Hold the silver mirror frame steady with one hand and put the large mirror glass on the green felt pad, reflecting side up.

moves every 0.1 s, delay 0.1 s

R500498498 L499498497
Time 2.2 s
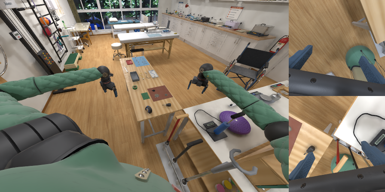C546 R614649409500600500588500453110e648601286 L426647397500600500589500454110e328576319

L500498497e503491509
Le503500506
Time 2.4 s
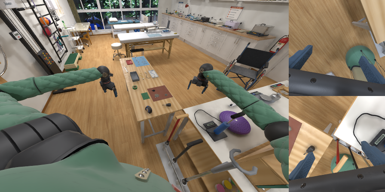C546 R614649409500600500588500453110e648601286 L426647397500600500589500454110e328576319

Le504508504
Le504511503
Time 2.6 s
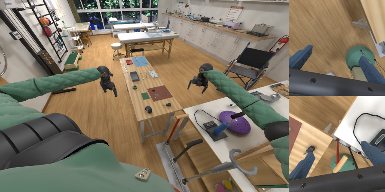C546 R614649409500600500588500453110e648601286 L426647397500600500589500454110e328580318

R500499499501500500460 L501498498500500500460e505513504
R496500500502500499460 L507499501500500500460e507503513
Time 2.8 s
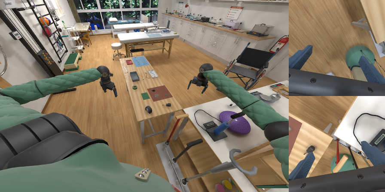C546 R614649409500600500588500453089e648601286 L427647397500600500589500454089e329583317

R492500502503500499460 L514499505500499500463e510496522
R488500504504501498460 L517500508500498500500e514506523
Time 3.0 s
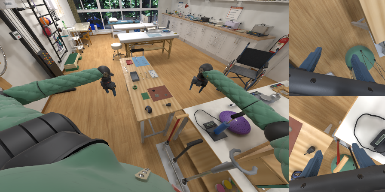C546 R613649409501600501588500453060e648601286 L429647398500600500589500454070e329584318

R487501505504501498468 L519500508e517525518
R486501505504500498500 L519500508501498500500
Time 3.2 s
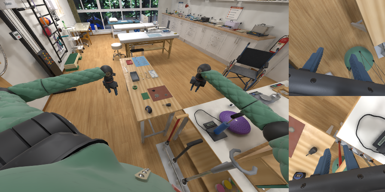C546 R610649410502600504588500452020e647601286 L432648400500600499589500455053e331583322

R486500504504500498500 L519500508
R483501505506501497500 L522501509500498500500
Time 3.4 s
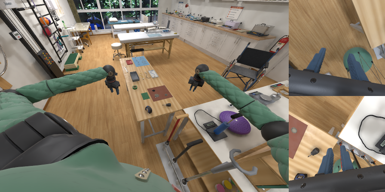C546 R607650412504600507588500452018e646602287 L437648403500600500590500456052e336591326

R478503507507501496500 L528502513500498499500
R472505510509501496500 L535503517500497499500
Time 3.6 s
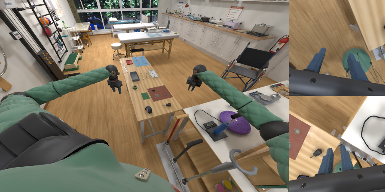C546 R602651414507599512587500452018e644603288 L442649405500600500591500458052e341599329

R467506512510501495500 L541505520501497500500
R464508513511501494500e478511515 L545506523501496500500
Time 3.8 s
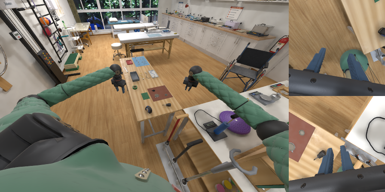C546 R598652416509598517587500451018e643603289 L448650409500600499591499459052e345603332

R461508514511501494500e475513516 L548507524500496500500
R461509513511502494500e474512516 L547507524500497500500e555532532
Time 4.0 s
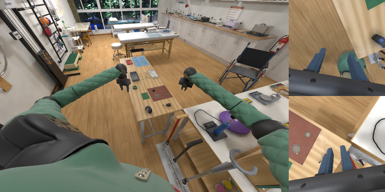C546 R590654419514596524587500450018e640605291 L457651414500600500592500462052e354612337

R461509513511502494500e473510517 L547507524501497500500e549516534
R462510512511501494500e472510517 L546507525501496500500e548512532
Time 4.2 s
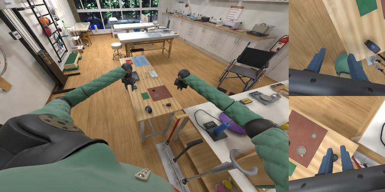C546 R582656422519593531586500449018e636608293 L467653419500600499593500464052e365619343

R463512512511501494500e470511517 L546509524501496500500
R462513512511501494500e468511517 L547511524501497500500
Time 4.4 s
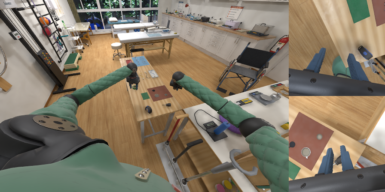C546 R574659425523590538586500448018e631609296 L477655424500600499594500466052e373621349

R464514512510501494500e467509518 L546511524501497500500
R463515512510501494500e469498522 L546512524501496499500
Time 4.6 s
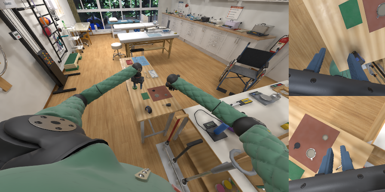C546 R566662427527586544585500448018e626612298 L486658429499600500595500468052e384625353

R463516513510501494500e471486527 L546513524501496499500
R465516513509501495500e470478530 L545515524500497500500
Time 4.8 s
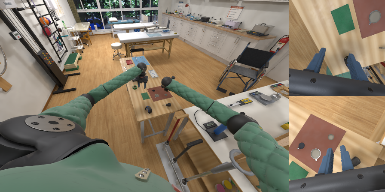C546 R559666430531581549585500447018e621612302 L496661434500600500596500471052e394628357

R466519511508501495500e467479529 L545516523500497500500
R467520511508501496500e462480529 L545517522501497500500
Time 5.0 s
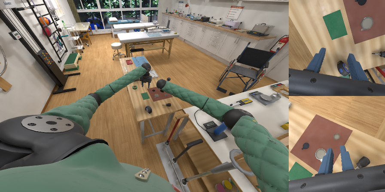C546 R551670433534577554584500446018e616607307 L505664439500600499596500473052e405629361

R468523510507501496500e457484528 L544520520501497500500
R471524511507500496500e454485527 L543522520501497500500
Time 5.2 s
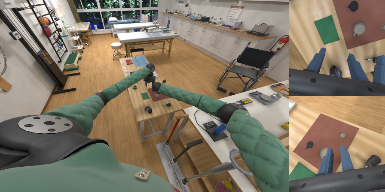C546 R545675436537573558584500445018e610603313 L515668444500600499597500475052e415630363

R474526510505500497500e452489524 L541526517501497499500
R479525509504500498500e453490521 L538529513501497499500
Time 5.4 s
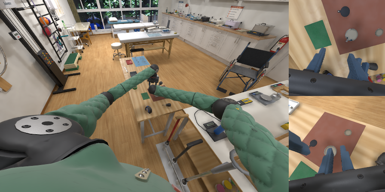C546 R539680438540569561584500445018e602599318 L523673448499600499597500477052e426631365

R483523508503500499500e457500514 L532532508
R489520506502500499500e465511506 L523531502501499500500
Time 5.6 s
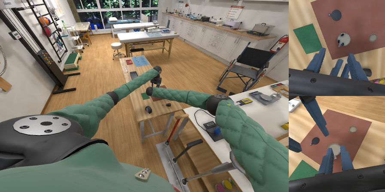C546 R535686441541566563584500445018e594596322 L531679451500600499598500479052e434632366

R493517503 L513526497501499500500
R494512501 L506519494
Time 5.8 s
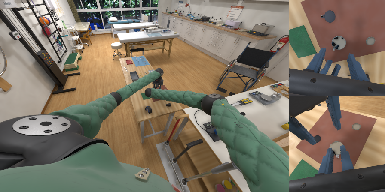C546 R532691442541566563584500445018e586598323 L536687451500600500598500480052e442633365

R498505500 L500510495
hold
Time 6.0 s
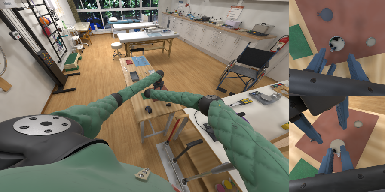C546 R532693443542566563583500445018e585598323 L536689450500600500598500480052e442634365

hold
L501498499
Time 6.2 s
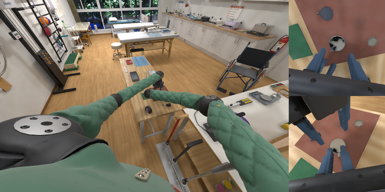C546 R532693443541566563584500445018e585599323 L536690450500600500598500480052e442635364

hold
hold
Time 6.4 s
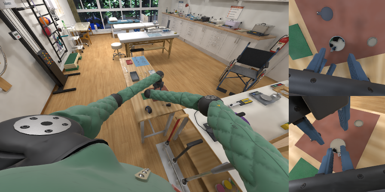C546 R532693443541566563584500445018e585599323 L537690450500600500598500480052e442635364

hold
R500496497 L500496498
L500496497
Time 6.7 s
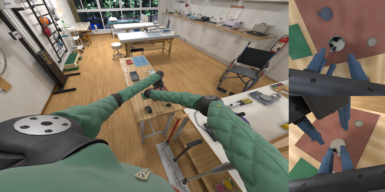C546 R532693443541566563584500445018e585599323 L536690450500600500598500480052e442635364

hold
hold
